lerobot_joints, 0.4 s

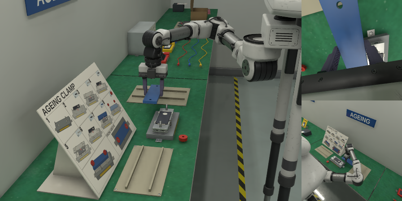R joints 67 100 -83 121 -78 91 -35, 645 -33 93, 0 0 -100, -100 -1 0, 56. Torso joints 557. Base. Camera 361 1310 657, 20 -89 -40, -98 -21 -2
{"j1.pos": 66.5, "j2.pos": 99.9, "j3.pos": -83.0, "j4.pos": 121.4, "j5.pos": -77.9, "j6.pos": 90.7, "j7.pos": -35.0, "grip.pos": 51, "t1.pos": 557.5, "forward.pos": 0.0, "left.pos": 0.0, "turn_left.pos": 0.0}

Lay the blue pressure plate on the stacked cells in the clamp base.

{"j1.pos": 56.5, "j2.pos": 101.2, "j3.pos": -81.9, "j4.pos": 129.8, "j5.pos": -76.1, "j6.pos": 88.7, "j7.pos": -16.6, "grip.pos": 40, "t1.pos": 558.5, "forward.pos": 0.0, "left.pos": 0.1, "turn_left.pos": 0.0}
